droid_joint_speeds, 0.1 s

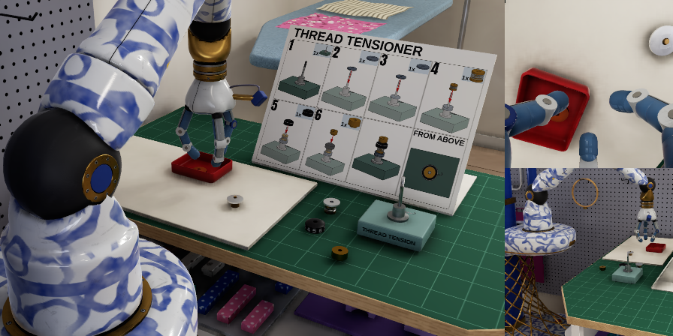R joints 4 47 31 87 -28 53 -134, 566 152 73, 1 0 -100, -99 16 -1, 43, tips 0 -29 147, 26 15 147, -26 14 146. Torso joints 444. Base. Camera -348 -438 551, 80 43 -42, 49 -87 2

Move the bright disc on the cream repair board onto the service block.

[0.27, -0.36, -0.19, 0.64, 0.18, -0.37, 0.28, 0.70, 0.000, 0.000, 0.000, 0.000, 0.000, 0.000, 0.000, 0.000, 0.000, -0.001, 0.000, 0.000, 0.00]
